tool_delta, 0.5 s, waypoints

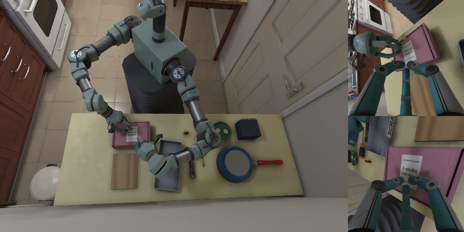R -157 978 345, 56 80 -22, -75 60 29, 12, tips 0 -14 147, 12 7 147, -12 7 146. L -79 910 251, -42 67 61, 90 38 21, 7, tips 0 11 147, 10 -6 147, -10 -6 146. Base. Camera 1079, 9 91 40, 99 -10 0

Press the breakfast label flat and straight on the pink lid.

R500495483500500500502t500498500i502501500m498500500 L503505497501499499502t500502500i501499500m498499500 B500500500
